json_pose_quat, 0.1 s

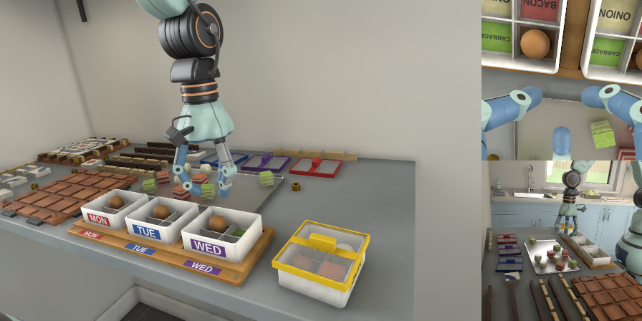R 371 19 928, -1 -1 -100, 14 99 -1, 42, tips 0 -29 147, 25 15 146, -25 14 147. Base. Camera 63 -368 1146, 66 67 -34, 68 -73 -11
{"arm": {"position": [0.371, 0.019, 0.928], "rotation": [0.005, -0.070, -0.998, 0.004], "gripper": 0.042, "thumb": [0.000, -0.029, 0.147], "index": [0.025, 0.015, 0.146], "middle": [-0.025, 0.014, 0.147]}, "base": [0.000, 0.000, 0.000]}

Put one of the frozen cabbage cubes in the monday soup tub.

{"arm": {"position": [0.404, 0.068, 0.923], "rotation": [0.005, 0.011, -1.000, 0.002], "gripper": 0.041}}
